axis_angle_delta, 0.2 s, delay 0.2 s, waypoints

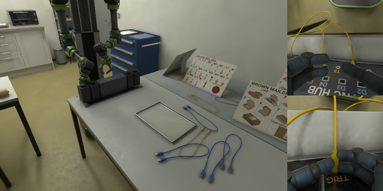R 425 -180 760, 6 19 -98, -23 96 17, 2, tips 0 -9 127, 12 11 131, -12 10 131. L 327 6 852, 16 -25 -96, 6 97 -24, 19, tips 0 19 129, 12 -18 131, -12 -17 131. Base. Camera 1704 -464 1479, -72 47 -51, 53 85 3

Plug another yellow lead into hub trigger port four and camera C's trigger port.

right position: 0.1 0.1 0.1; rotation: 0.04 0.09 -1.00 0.8; gripper: 0.0; thumb: 0.0 0.2 -0.1; index: 0.0 -0.3 -0.2; middle: 0.0 -0.2 -0.1
left position: 0.0 0.1 2.1; rotation: -0.44 -0.17 0.88 5.7; gripper: 2.1; thumb: 0.0 0.1 0.0; index: 0.0 -0.1 0.0; middle: 0.0 0.0 0.0
base: 0.0 0.0 0.0
